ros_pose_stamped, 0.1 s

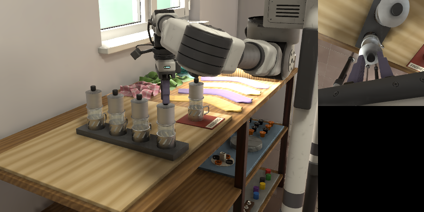R 522 87 192, 0 0 -100, 61 -79 0, 28. Base. Camera -31 996 540, 50 -80 -33, -85 -53 -2
pose: {position: {x: 0.5217, y: 0.0871, z: 0.1917}, orientation: {x: 0.947, y: 0.321, z: 0.002, w: 0.000}}
gripper: {position: 0.0283}
base: {forward: 0.0000, left: 0.0000, turn_left: 0.000}

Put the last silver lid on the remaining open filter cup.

pose: {position: {x: 0.5275, y: 0.0870, z: 0.2187}, orientation: {x: 0.947, y: 0.321, z: 0.001, w: 0.001}}
gripper: {position: 0.0683}
